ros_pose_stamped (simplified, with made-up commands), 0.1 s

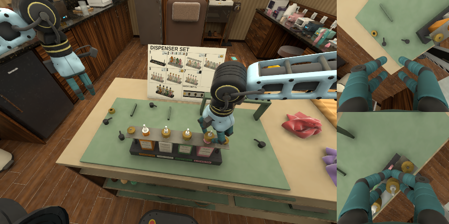R 395 -111 167, 10 -12 -99, -77 -64 0, 0, tips 18 -9 127, 19 3 125, -19 21 131, -19 -21 131. L 446 347 259, 0 0 -100, -65 -76 0, 23, tips 19 19 131, 19 -20 131, -19 -20 131, -19 20 131. Base. Camera 132 11 547, 66 9 -74, 13 -99 0
right_pose: {position: {x: 0.3955, y: -0.1115, z: 0.1673}, orientation: {x: 0.903, y: -0.423, z: 0.071, w: 0.034}}
right_gripper: {position: 0.0000}
right_thumb: {thumb_x: 0.0185, thumb_y: -0.0089, thumb_z: 0.1267}
right_index: {index_x: 0.0186, index_y: 0.0034, index_z: 0.1246}
right_middle: {middle_x: -0.0186, middle_y: 0.0208, middle_z: 0.1307}
right_ring: {ring_x: -0.0186, ring_y: -0.0211, ring_z: 0.1307}
left_pose: {position: {x: 0.4457, y: 0.3468, z: 0.2588}, orientation: {x: -0.939, y: 0.344, z: 0.002, w: 0.002}}
left_gripper: {position: 0.0227}
left_thumb: {thumb_x: 0.0186, thumb_y: 0.0193, thumb_z: 0.1313}
left_index: {index_x: 0.0186, index_y: -0.0197, index_z: 0.1310}
left_middle: {middle_x: -0.0186, middle_y: -0.0196, middle_z: 0.1310}
left_ring: {ring_x: -0.0186, ring_y: 0.0196, ring_z: 0.1309}
base: {forward: 0.0000, left: 0.0000, turn_left: 0.000}

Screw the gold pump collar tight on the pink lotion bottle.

right_pose: {position: {x: 0.3967, y: -0.1103, z: 0.1680}, orientation: {x: 0.925, y: -0.371, z: 0.073, w: 0.025}}
right_gripper: {position: 0.0252}
right_thumb: {thumb_x: 0.0185, thumb_y: -0.0249, thumb_z: 0.1307}
right_index: {index_x: 0.0186, index_y: 0.0234, index_z: 0.1306}
right_middle: {middle_x: -0.0186, middle_y: 0.0228, middle_z: 0.1307}
right_ring: {ring_x: -0.0186, ring_y: -0.0231, ring_z: 0.1307}
left_pose: {position: {x: 0.4456, y: 0.3467, z: 0.2589}, orientation: {x: -0.939, y: 0.344, z: 0.002, w: 0.002}}
left_thumb: {thumb_x: 0.0186, thumb_y: 0.0192, thumb_z: 0.1316}
left_middle: {middle_x: -0.0186, middle_y: -0.0201, middle_z: 0.1311}
left_ring: {ring_x: -0.0186, ring_y: 0.0194, ring_z: 0.1308}
